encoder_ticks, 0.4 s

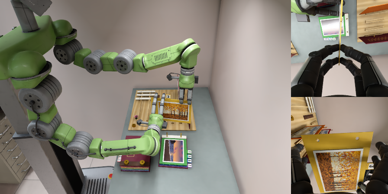R joints 10 -16 50 66 119 -99 -50, 539 -26 247, 31 95 0, 0 0 100, 126, tips 18 -88 138, 18 88 137, -18 88 138, -18 -88 138. L joints -24 75 10 28 125 146 39, 655 -70 314, -1 -5 -100, 31 95 -5, 0, tips 19 7 145, 18 -6 146, -18 -6 146, -18 6 146. Torso joints 684. Base. Camera 465 -847 904, 0 82 -57, 100 -5 -7
2161,1867,2617,2803,3400,926,1485,126,18,-88,138,18,88,137,-18,88,138,-18,-88,138,1776,2899,2157,2365,3466,3705,2490,0,19,7,145,18,-6,146,-18,-6,146,-18,6,146,684,0,0,2048

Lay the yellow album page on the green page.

2160,1853,2622,2818,3378,938,1479,126,18,-73,147,18,74,147,-18,72,147,-18,-73,146,1775,2903,2152,2364,3468,3702,2492,0,19,-5,139,18,12,137,-18,12,136,-18,-13,136,684,0,0,2048
